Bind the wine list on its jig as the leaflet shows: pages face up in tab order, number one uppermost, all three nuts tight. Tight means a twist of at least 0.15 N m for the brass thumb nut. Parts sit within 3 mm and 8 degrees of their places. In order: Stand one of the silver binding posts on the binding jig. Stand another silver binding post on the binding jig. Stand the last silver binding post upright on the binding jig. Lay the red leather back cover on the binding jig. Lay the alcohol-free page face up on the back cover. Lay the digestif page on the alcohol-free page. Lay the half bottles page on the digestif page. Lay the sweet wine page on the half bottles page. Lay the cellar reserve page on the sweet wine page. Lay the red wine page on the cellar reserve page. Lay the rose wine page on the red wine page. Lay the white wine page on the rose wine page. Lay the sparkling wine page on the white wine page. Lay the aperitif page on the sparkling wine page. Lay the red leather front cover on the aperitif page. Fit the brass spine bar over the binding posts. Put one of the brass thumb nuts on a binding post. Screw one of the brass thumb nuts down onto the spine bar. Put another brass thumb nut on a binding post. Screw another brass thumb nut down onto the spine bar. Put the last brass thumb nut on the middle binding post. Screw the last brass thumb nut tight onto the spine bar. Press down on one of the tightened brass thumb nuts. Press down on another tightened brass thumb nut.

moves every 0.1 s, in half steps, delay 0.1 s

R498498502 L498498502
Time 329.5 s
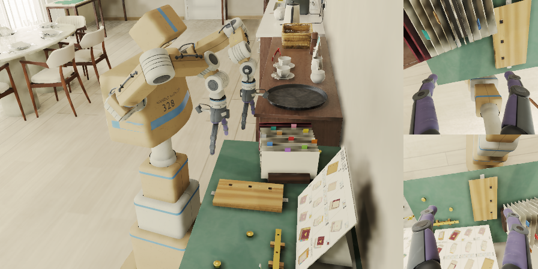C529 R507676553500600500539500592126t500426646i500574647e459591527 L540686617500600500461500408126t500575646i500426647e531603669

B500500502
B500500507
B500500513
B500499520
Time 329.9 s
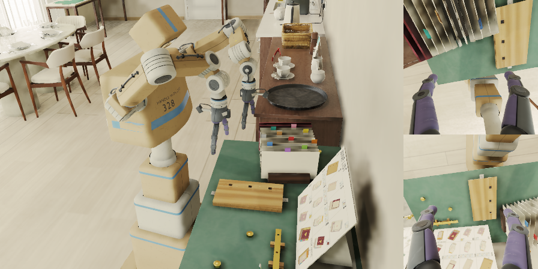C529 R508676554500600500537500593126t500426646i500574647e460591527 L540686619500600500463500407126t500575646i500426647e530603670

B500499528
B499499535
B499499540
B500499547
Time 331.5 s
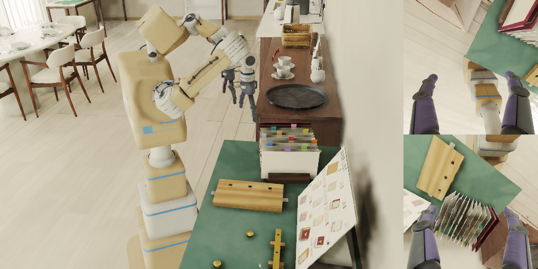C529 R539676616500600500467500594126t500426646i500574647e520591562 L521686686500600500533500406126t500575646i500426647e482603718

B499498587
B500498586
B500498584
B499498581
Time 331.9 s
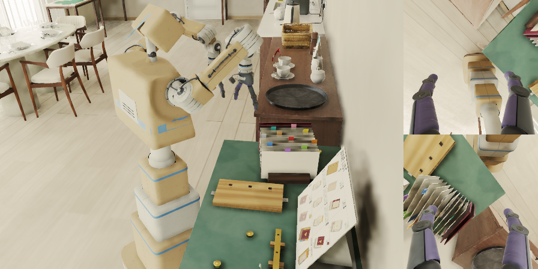C529 R539676642500600500444500583126t500426646i500574647e534591585 L503686705500600500556500417126t500575646i500426647e458603725

B499498578
B499498575
B499499572
B499499569
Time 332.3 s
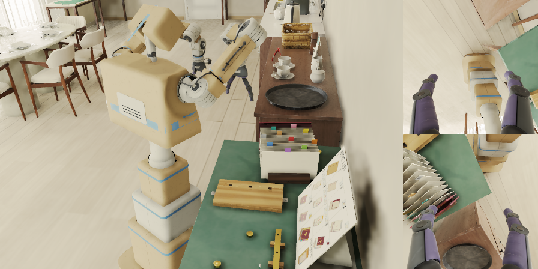C529 R533676663500600500426500568126t500426646i500574647e541591607 L484686717500600500573500432126t500575646i500426647e434603726

B500498563
B500498559
B499499553
B499499547
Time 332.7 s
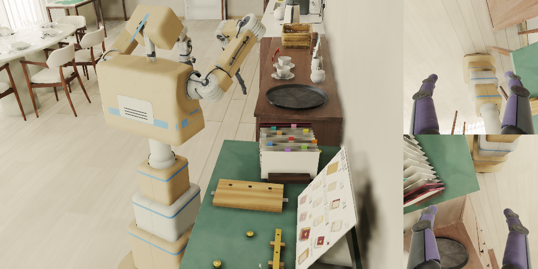C529 R525676680500600500415500553126t500426646i500574647e543591627 L467686724500600500585500447126t500575646i500426647e415603723

B500499542
B500499534
R500498498 B500500528
B500500522
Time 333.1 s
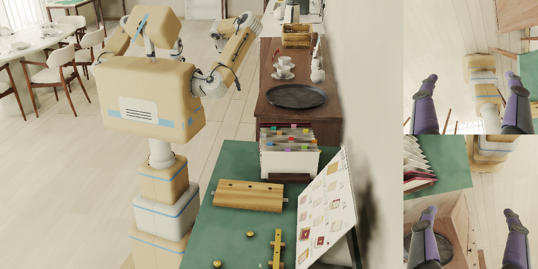C529 R518676689500600500410500543126t500426646i500574647e542591640 L455686726500600500590500457126t500575646i500426647e404603719

B499500514
B499500507
hold
hold
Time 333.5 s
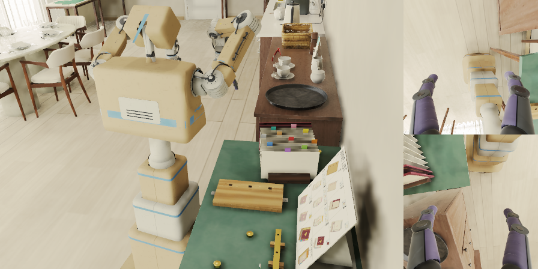C529 R515676692500600500408500539126t500426646i500574647e541591645 L451686726500600500592500460126t500575646i500426647e399603717

R504498496500502500500t500501500i500499500
R523502488500512498500t500512500i500488500
R548506476498526498500
R574510467498540496500t500510499i500489499
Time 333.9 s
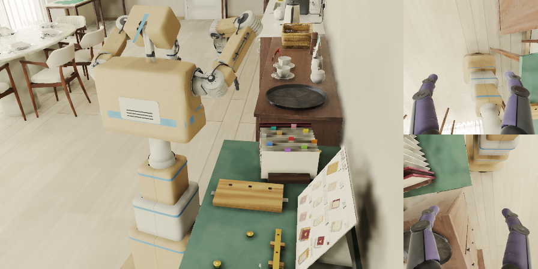C529 R519676691501600500411501545117t500433647i500567647e543591644 L451686726500600500592500460126t500575646i500426647e399603717

R589514459498548494500t500507499i500490499
R597514457498550494500t500506500i500489500
R597514457496552494500t500506500i500488500e539514463
R599514457497554492500t500506500i500488500
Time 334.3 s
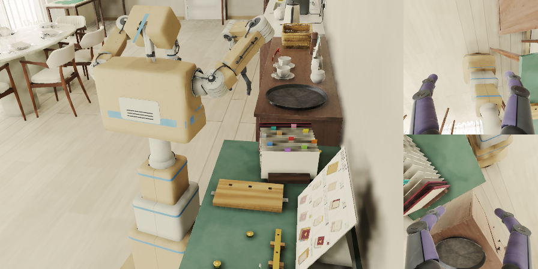C529 R538680682503600497432504573094t500443646i500553647e553595636 L452686726500600500592500460126t500575646i500426647e399603717

R595514459497552490500t500507500i500488500
R597514457497552490500t500508500i500488500
R599514457499552490500t500508500i500488500
R599514457499552490500t500508500i500488500e524520472
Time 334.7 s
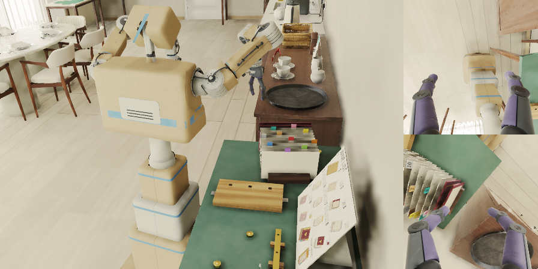C529 R560683673506600493465508593071t500452646i500539647e561599627 L452686726500600500592500460126t500575646i500426647e399603717

R595512459499552488500t500508500i500488500e516516479
R593512459501552488500t500508500i500488500e517518483
R597512459501552488500t500512500i500488500
R597514459501550488500t500512500i500495500
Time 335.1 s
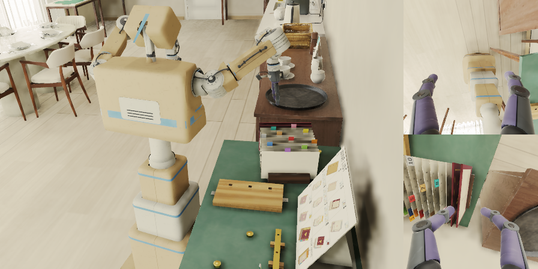C529 R581687664509599490504509599047t500462646i500525647e567603620 L452686726500600500592500460126t500575646i500426647e399603717

R597514459501550486500t500512500i500495500
R597512459503552486500t500512500i500497500
R597512459503552486500t500502500i500495499
R597516457503552486500t500509497i500483494
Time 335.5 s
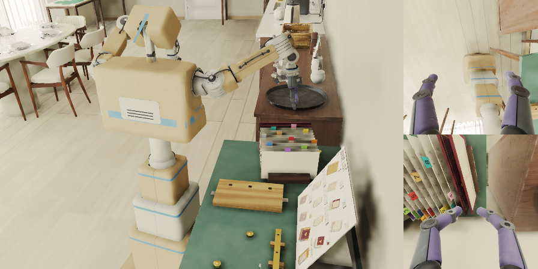C529 R603691655512598487541507591026t500477646i500519647e570609618 L452686726500600500592500460126t500575646i500426647e399603717

R595520455503550484500t500503499i500496499
R589526449505552484500t500511497i500488496
R582532444505554484500t500501502i500509503
R572540437507556481500t500499502
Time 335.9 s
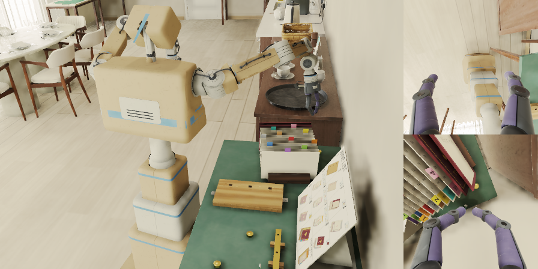C529 R623697644515597484573500568008t500484644i500508643e572616620 L452686726500600500592500460126t500575646i500426647e399603717

R559548432507556481500e516562495
R547556426507556481500i500504501e517562481
R536562421507556481500e516556469
R526564422509552481500
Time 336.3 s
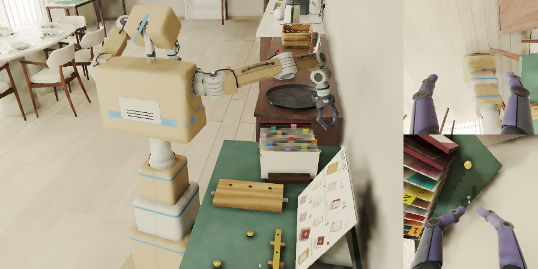C529 R635708629519596480594488533020t500482646i500518646e575628618 L452686726500600500592500460126t500575646i500426647e399603717

R520568420509550481500
R516568423507546483500
R513564433507540485500
R508558451505530488500
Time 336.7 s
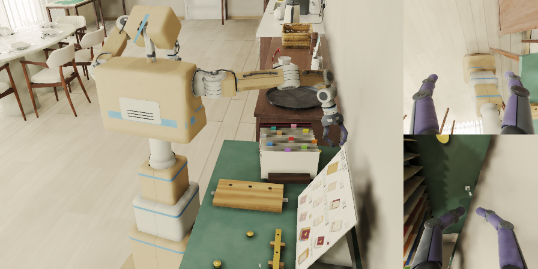C529 R640723613523595477597476497020t500481646i500518646e578637609 L452686726500600500592500460126t500575646i500426647e399603717

R502548472503518492500
R497526486504508496500
hold
hold
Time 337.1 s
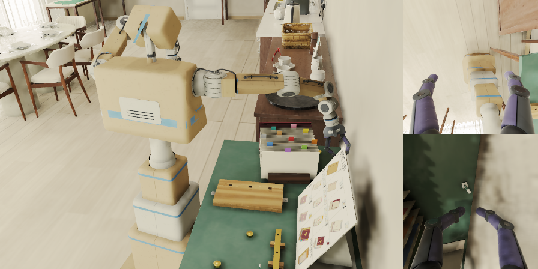C529 R642732607525594476594471484020t500481646i500518646e578643606 L452686726500600500592500460126t500575646i500426647e399603717

hold
hold
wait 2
R492492501
hold
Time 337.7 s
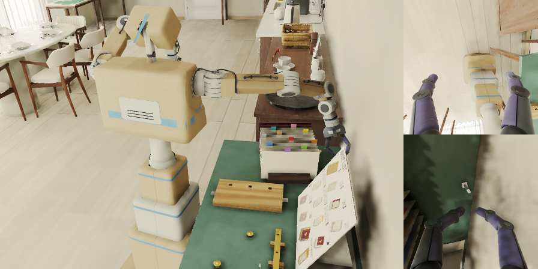C529 R642732607525594477594471484020t500481646i500518646e578643606 L452686726500600500592500460126t500575646i500426647e399603717

hold
hold
R486482475
R474470450
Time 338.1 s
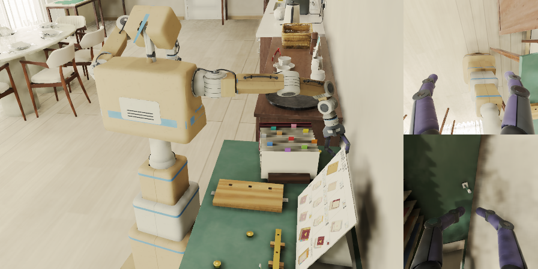C529 R641732607525594477594471485020t500481646i500518646e578643605 L452686726500600500592500460126t500575646i500426647e399603717

R465458426
R463456427500498500500
R482476475500496500500
R506500532498496500500
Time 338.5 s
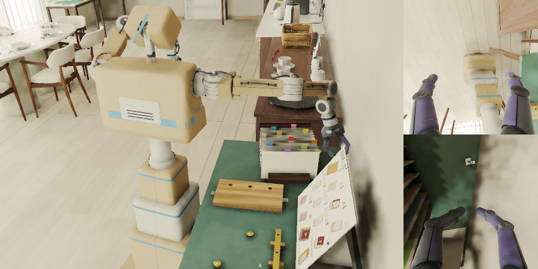C529 R635724594526594478594471485020t500481646i500518646e576639584 L451686726500600500592500460126t500575646i500426647e399603717

R525520572
R532528584
R527526572500498500500
R518520555
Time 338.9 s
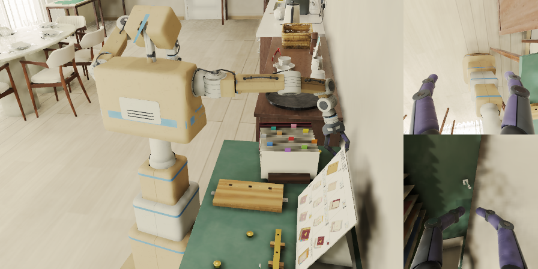C529 R641729609525594477595471487020t500481646i500518646e578640601 L452686727500600500592500460126t500575646i500426647e399603717

R508508529
R499500510
hold
hold
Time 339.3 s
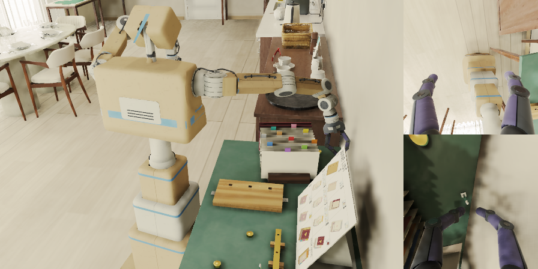C529 R644732614526594477595471488020t500481646i500518646e576647615 L452686726500600500592500460126t500575646i500426647e399603717

hold
R494494498
hold
R494494496
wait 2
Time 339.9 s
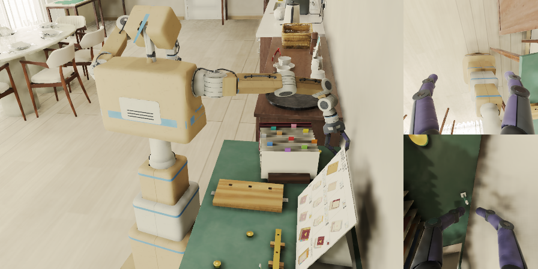C529 R644732614526594477595471488020t500481646i500518646e576646615 L452686726500600500592500460126t500575646i500426647e399603717

hold
R492502499492472507500
R492508499485444513500
R492512499481432517500e493518515
R494514498481428517500e493522517
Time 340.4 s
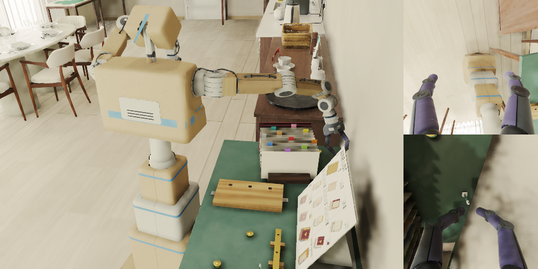C529 R643733614526594477597475508020t500481646i500518646e576647615 L452686726500600500592500460126t500575646i500426647e399603717

R494516498481428517500e493524519
R494520498483432515500e493526515
R494526498485442513500e491530515
R492528499487452511500e489534517
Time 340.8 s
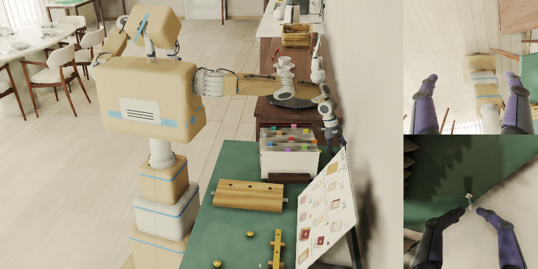C529 R643737614525594477581492557020t500481646i500518646e575651617 L452686726500600500592500460126t500575646i500426647e399603717

R494514498492472507500
R494502498
hold
hold
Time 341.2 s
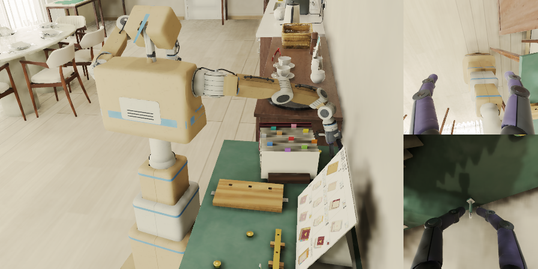C529 R643742615525594477566500575020t500481646i500518646e574655619 L452686726500600500592500460126t500575646i500426647e399603717

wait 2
R494494496t500506500i500495500
R496494496
Rt500506500
Rt500506500i500495500
